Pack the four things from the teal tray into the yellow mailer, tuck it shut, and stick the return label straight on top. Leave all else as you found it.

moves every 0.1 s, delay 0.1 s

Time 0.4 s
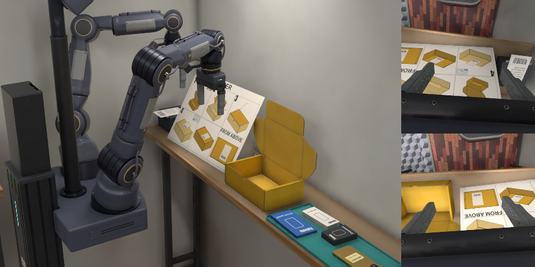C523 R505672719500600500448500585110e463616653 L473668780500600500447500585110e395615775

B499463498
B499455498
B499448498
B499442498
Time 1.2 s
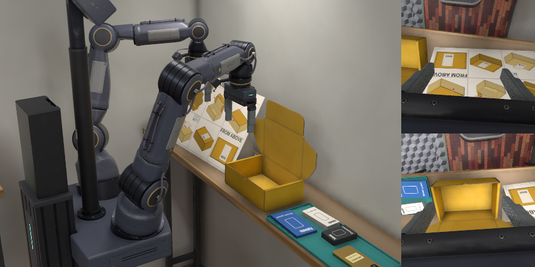C523 R530672676500600500449500586110e486616611 L498668737500600500449500586110e420615734

B498430498
B498434497
B499436497
B499439497
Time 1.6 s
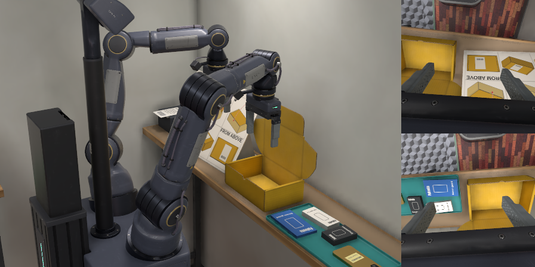C523 R544672650500600500449500586110e500616585 L513668711500600500449500586110e435615709

B499444498
B499451498
B499459498
B499468499
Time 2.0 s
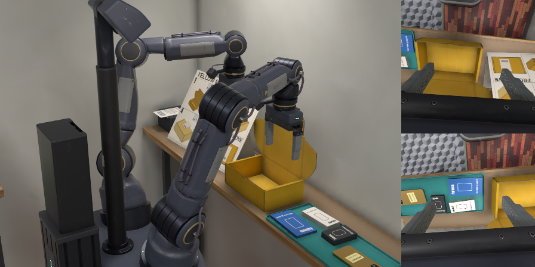C523 R555672630500600500450500587110e510616566 L524668692500600500450500586110e446615690

B500477499
B500487499
hold
hold
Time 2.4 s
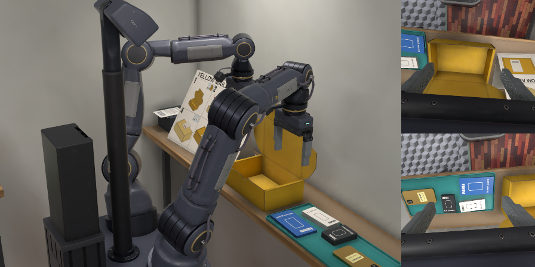C523 R558672625500600500450500587110e514616560 L527668686500600500450500587110e449615685

hold
hold
hold
hold
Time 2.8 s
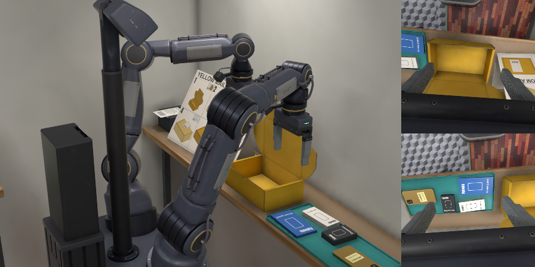C523 R558672625500600500450500587110e513616560 L527668686500600500450500587110e449615685

hold
R501503501500496500460 L493499509
R504508503500492500460 L487499519
R506512505500487500460 L481500529
R508515506500484500500 L479500534
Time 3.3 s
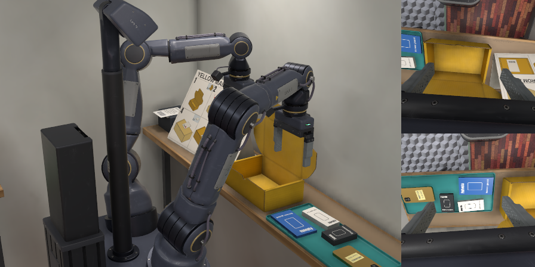C523 R559675626500600500443500582109e515616562 L524668692500600500450500587110e445615686

R510517507500482500466 L477499537
R510518507500482500500 L477499536
R510517507500482499500 L476499536
R509517506501482499500 L476499536
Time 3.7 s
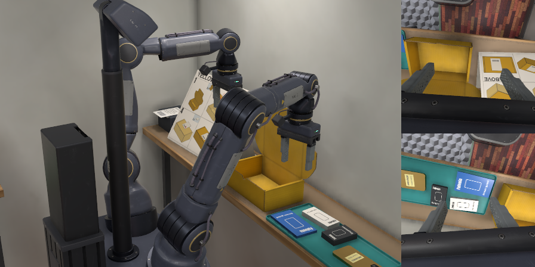C523 R564682629499600500424500565068e520618565 L514668708500600500450500587110e438615688

R509517506501482500500 L477500536
R510517506500482500500 L478500534
R511517507500481500500 L481499530
R509517507500482500500 L486499521
